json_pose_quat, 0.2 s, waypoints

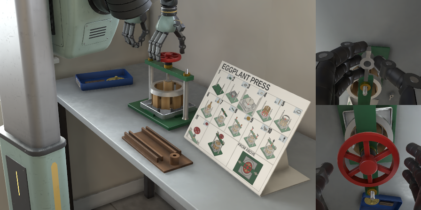R 506 26 248, 1 1 -100, -99 17 -1, 109, tips 0 -64 145, 23 62 146, 0 62 146, -23 62 147. L 540 240 239, 1 0 -100, 99 -16 1, 16, tips 0 16 145, 23 -10 145, 0 -17 146, -23 -10 144. Base. Camera -758 -1177 780, 65 65 -39, 71 -71 0
{"right": {"position": [0.506, 0.026, 0.248], "rotation": [0.006, -0.646, 0.763, 0.000], "gripper": 0.109, "thumb": [0.000, -0.064, 0.145], "index": [0.023, 0.062, 0.146], "middle": [0.000, 0.062, 0.146], "ring": [-0.023, 0.062, 0.147]}, "left": {"position": [0.540, 0.240, 0.239], "rotation": [0.003, 0.761, 0.649, 0.002], "gripper": 0.016, "thumb": [0.000, 0.016, 0.145], "index": [0.023, -0.010, 0.145], "middle": [0.000, -0.017, 0.146], "ring": [-0.023, -0.010, 0.144]}, "base": [0.000, 0.000, 0.000]}

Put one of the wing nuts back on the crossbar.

{"right": {"position": [0.507, 0.020, 0.272], "rotation": [0.000, -0.646, 0.763, -0.001], "gripper": 0.093, "thumb": [0.000, -0.054, 0.145], "index": [0.023, 0.052, 0.146], "middle": [0.000, 0.054, 0.146], "ring": [-0.023, 0.054, 0.147]}, "left": {"position": [0.539, 0.240, 0.240], "rotation": [0.004, 0.765, 0.644, 0.000], "gripper": 0.002, "thumb": [0.000, 0.000, 0.138], "index": [0.023, -0.004, 0.142], "middle": [0.000, -0.001, 0.140], "ring": [-0.023, -0.003, 0.141]}}
